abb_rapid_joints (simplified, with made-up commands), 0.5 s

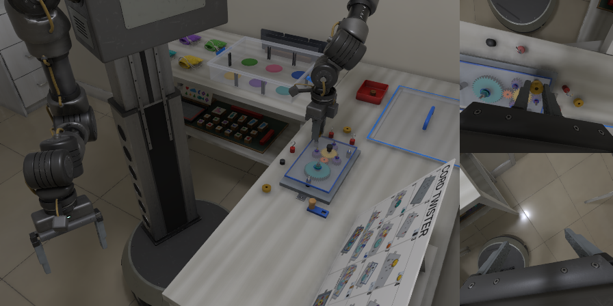R joints -12 -2 23 127 7 -100 -29, 333 -402 95, 23 -13 -97, -1 -99 13, 110. L joints 60 55 -102 116 -63 -31 165, 339 342 65, 0 0 -100, -32 95 0, 24. Torso joints 867. Base. Camera 953 -413 789, -63 44 -64, 60 80 -4
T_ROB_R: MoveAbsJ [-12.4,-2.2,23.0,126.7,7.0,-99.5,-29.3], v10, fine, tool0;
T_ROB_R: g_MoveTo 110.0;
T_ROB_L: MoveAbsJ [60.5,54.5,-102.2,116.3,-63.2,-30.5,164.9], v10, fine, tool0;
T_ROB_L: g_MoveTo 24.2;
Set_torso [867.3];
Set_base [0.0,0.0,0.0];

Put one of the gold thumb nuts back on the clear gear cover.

T_ROB_R: MoveAbsJ [-12.3,-2.4,23.1,126.7,7.1,-99.5,-29.6], v10, fine, tool0;
T_ROB_L: MoveAbsJ [59.5,54.2,-102.2,114.8,-61.9,-30.8,163.4], v20, fine, tool0;
T_ROB_L: g_MoveTo 0.0;
